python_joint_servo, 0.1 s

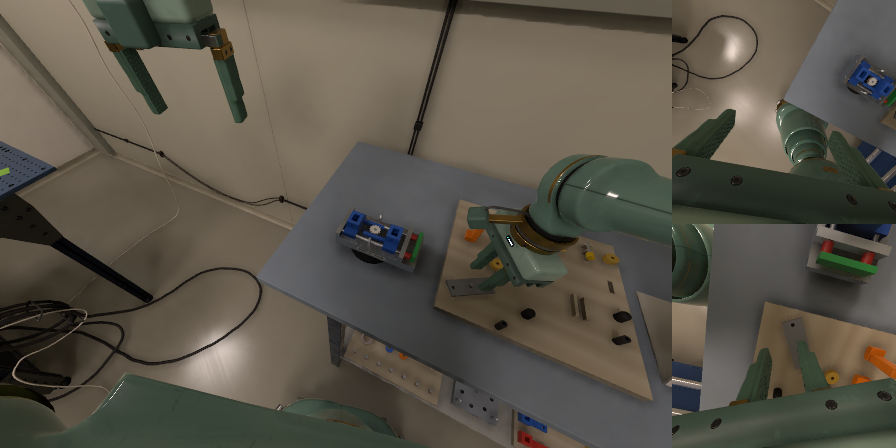R joints 92 56 -90 124 116 -99 -4, 408 -207 116, -1 10 -99, 98 21 1, 31. L joints 145 50 -112 104 162 -120 92, 444 259 358, 0 0 -100, 0 -100 0, 110. Torso joints 285. Base. Camera 162 15 514, 61 12 -78, 19 -98 0
right.servo_j([1.611, 0.981, -1.567, 2.167, 2.032, -1.722, -0.067])
right.gripper.move(0.031)
left.servo_j([2.527, 0.868, -1.946, 1.813, 2.820, -2.098, 1.599])
left.gripper.move(0.110)
torso.move(0.285)
base.move(0.000, 0.000, 0.000)

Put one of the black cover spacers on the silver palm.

right.servo_j([1.598, 1.092, -1.576, 2.266, 2.025, -1.778, -0.199])
